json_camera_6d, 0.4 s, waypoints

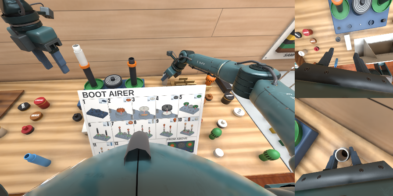R 113 -131 745, -37 32 87, 66 -57 49, 35. L -307 -104 392, -1 65 76, 95 25 -21, 62. Base. Head -3 49. Camera 530, 0 -65 -76
{"right": {"position": [0.113, -0.131, 0.745], "rotation": [-0.657, -0.754, 0.000, 0.655, -0.571, 0.495], "gripper": 0.035}, "left": {"position": [-0.307, -0.104, 0.392], "rotation": [0.323, -0.714, 0.621, 0.946, 0.248, -0.207], "gripper": 0.062}, "base": [0.000, 0.000, 0.000], "head": [-0.059, 0.860]}

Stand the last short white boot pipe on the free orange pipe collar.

{"right": {"position": [0.098, -0.170, 0.687], "rotation": [-0.649, -0.761, 0.011, 0.665, -0.560, 0.493], "gripper": 0.030}, "left": {"position": [-0.307, -0.104, 0.392], "rotation": [0.323, -0.714, 0.621, 0.946, 0.248, -0.207], "gripper": 0.062}, "base": [0.000, 0.000, 0.000], "head": [-0.060, 0.859]}
